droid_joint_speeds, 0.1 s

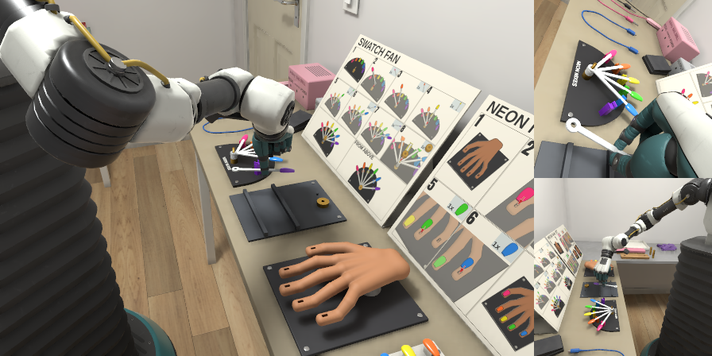R joints -22 57 106 69 -40 -25, 362 -402 853, 5 3 -100, 86 50 6, 0, tips 15 39 124, 16 56 126, 7 44 66, -10 41 58, -21 41 52. Torso joints 430. Base. Camera -253 -819 1299, 70 47 -54, 56 -83 0

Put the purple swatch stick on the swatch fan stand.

[0.17, -0.60, 0.16, -1.16, -0.31, 0.99, 1.00, 0.000, 0.000, 0.000, 0.000, 0.000, 0.000, 0.000, 0.000, 0.000, 0.000, 0.000, 0.000, 0.000, 0.000, 0.000, 0.000, 0.000, 0.000, 0.00]
